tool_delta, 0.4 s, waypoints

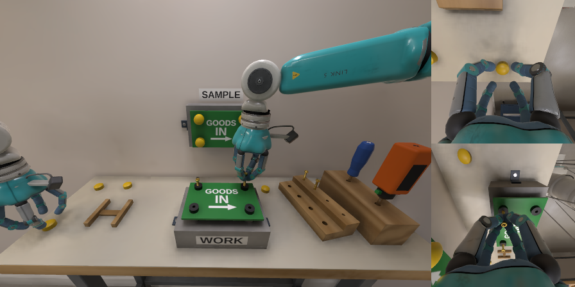R 76 222 291, -5 100 -4, -71 -7 -70, 0, tips 0 -5 124, 6 0 123, 0 8 124, -6 0 123. L -426 311 242, 0 100 1, 70 0 -71, 40, tips 0 27 123, 27 0 123, 0 -27 123, -27 0 123. Base. Head 0 25. Camera 349, 0 42 91, 100 0 0

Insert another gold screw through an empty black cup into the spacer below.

R500500511t500508496i488504493m500481488r511504493 L500500500500500500499t500500501i500500500m500501500r500500500 B500500500 E500500
